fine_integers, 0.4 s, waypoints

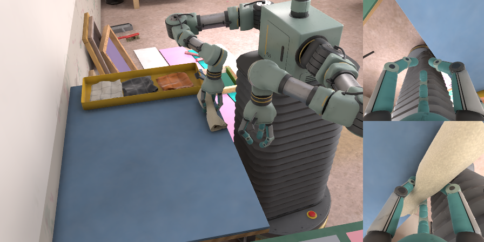R 337 -73 35, 8 -1 -100, -99 6 -8, 24, tips 0 -25 156, 15 9 147, -15 9 147. L 342 335 190, 0 0 -100, 97 -24 0, 27, tips 0 21 146, 18 -11 147, -19 -11 147. Base. Camera 792 1096 961, -21 -76 -62, -95 31 -5
33724,-7347,3477,-21099,22486,-937,2396,0,-2459,15614,1518,899,14705,-1539,876,14687,34183,33549,19041,-24742,-19335,32,2668,0,2111,14648,1845,-1091,14655,-1859,-1073,14682,0,0,0

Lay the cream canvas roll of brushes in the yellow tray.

33718,-7345,3490,-21096,22486,-934,663,0,-1311,15264,1495,833,14687,-1574,758,14677,34181,33564,19036,-24742,-19334,31,2689,0,2136,14613,1867,-1099,14626,-1830,-1102,14653,1,-1,-2
